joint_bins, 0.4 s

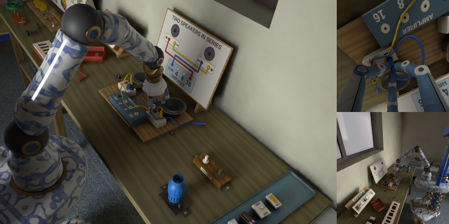R joints 23 28 16 106 -3 35 -24, 554 -62 84, 22 6 -97, 93 28 23, 10, tips 0 -13 143, 11 5 143, -12 6 144. Torso joints 499. Base. Camera -201 -609 850, 64 41 -65, 59 -80 8

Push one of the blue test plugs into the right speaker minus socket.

128 128 128 128 128 128 128 49 128 128 128 127 127 128 129 127 128 128 128 128 128
